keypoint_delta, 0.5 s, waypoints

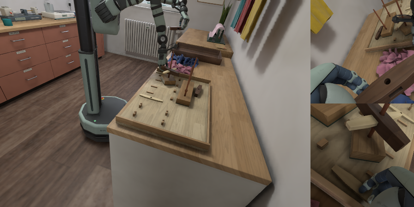R 128 419 1028, 40 89 21, -31 35 -88, 28, tips 13 12 105, 13 67 105, 6 36 63, -8 34 56. L 234 182 1363, -16 98 -11, -53 0 85, 18, tips 12 -23 105, 19 -54 106, 6 -54 105, -9 -36 47. Base. Camera 1255, 7 57 82, 99 -12 0

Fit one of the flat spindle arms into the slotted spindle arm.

R472502507500498505497501497t500500500i499503500m500501499r500500499 L500500500508500487492500513t504471488i498517494m499513494r500500500 B500500500
